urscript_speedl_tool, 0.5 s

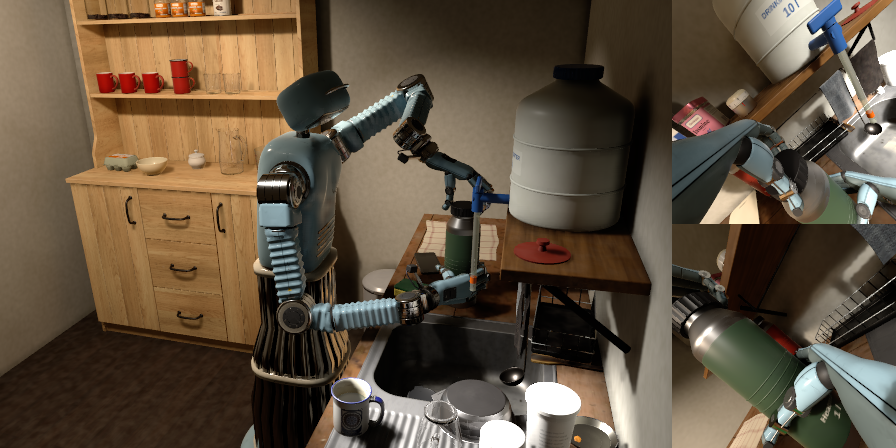R 321 693 1456, 0 0 100, 100 -4 0, 92, tips 16 35 129, 25 143 127, 7 143 128, -11 143 122, -27 150 106. L 324 507 1446, -1 100 1, -91 -1 43, 75, tips 17 -43 128, 25 -134 128, 6 -135 127, -11 -132 122, -28 -134 106. Camera 795, -1 35 94, 100 3 0

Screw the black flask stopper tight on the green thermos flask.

speedl(in_tool([0.000, 0.000, 0.000, 0.00, 0.00, 0.00]), a=5) # right
rq_move(75) # right
set_thumb([0.000, 0.000, 0.000]) # right
set_index([0.000, 0.000, 0.000]) # right
set_middle([0.000, 0.000, 0.000]) # right
set_ring([0.000, 0.000, 0.000]) # right
set_little([0.000, 0.000, 0.000]) # right
speedl(in_tool([-0.008, -0.002, 0.002, 0.00, -0.01, 1.39]), a=5) # left
rq_move(82) # left
set_thumb([0.000, 0.000, 0.000]) # left
set_index([0.000, 0.000, 0.000]) # left
set_middle([0.000, 0.000, 0.000]) # left
set_ring([0.000, 0.000, 0.000]) # left
set_little([0.000, 0.000, 0.000]) # left
